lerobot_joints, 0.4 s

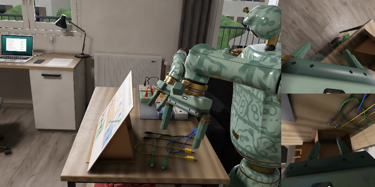R joints 92 46 -89 125 71 -75 -102, 517 -98 123, 55 34 -77, -51 86 1, 55. L joints 137 59 -116 109 -120 108 -134, 503 344 237, 20 15 -97, 57 -82 -1, 110. Torso joints 269. Base. Camera 662 932 582, -7 -93 -36, -100 5 6
{"right_j1.pos": 92.0, "right_j2.pos": 45.9, "right_j3.pos": -89.4, "right_j4.pos": 125.0, "right_j5.pos": 70.8, "right_j6.pos": -74.6, "right_j7.pos": -102.3, "right_grip.pos": 50, "left_j1.pos": 137.4, "left_j2.pos": 59.2, "left_j3.pos": -116.1, "left_j4.pos": 108.6, "left_j5.pos": -119.8, "left_j6.pos": 107.5, "left_j7.pos": -134.0, "left_grip.pos": 100, "t1.pos": 269.0, "forward.pos": 0.0, "left.pos": 0.0, "turn_left.pos": 0.0}

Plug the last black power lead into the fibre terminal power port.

{"right_j1.pos": 88.7, "right_j2.pos": 31.3, "right_j3.pos": -91.4, "right_j4.pos": 121.5, "right_j5.pos": 60.8, "right_j6.pos": -94.6, "right_j7.pos": -69.8, "right_grip.pos": 50, "left_j1.pos": 137.4, "left_j2.pos": 59.3, "left_j3.pos": -116.1, "left_j4.pos": 108.6, "left_j5.pos": -119.8, "left_j6.pos": 107.5, "left_j7.pos": -134.1, "left_grip.pos": 100, "t1.pos": 269.0, "forward.pos": 0.0, "left.pos": -0.1, "turn_left.pos": 0.0}
